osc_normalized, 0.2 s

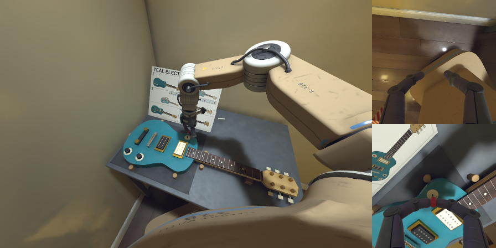R 447 -170 839, 0 0 -100, -99 -13 0, 7, tips 0 -13 129, 0 10 130. L 50 331 430, 0 0 -100, 84 -54 0, 40, tips 0 28 146, 0 -28 147. Base. Head -20 49. Camera 95 -25 1347, 62 -23 -75, -34 -94 0

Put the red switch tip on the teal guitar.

[0.017, 0.035, -0.043, 0.009, 0.003, 0.038, 1.00, 0.000, 0.000, 0.000, 0.000, 0.000, 0.000, 0.000, 0.000, 0.000, 0.000, 0.000, 0.000, 0.37, 0.000, 0.000, 0.000, 0.000, 0.000, 0.000, 0.000, 0.000, 0.000, 0.000, 0.000]
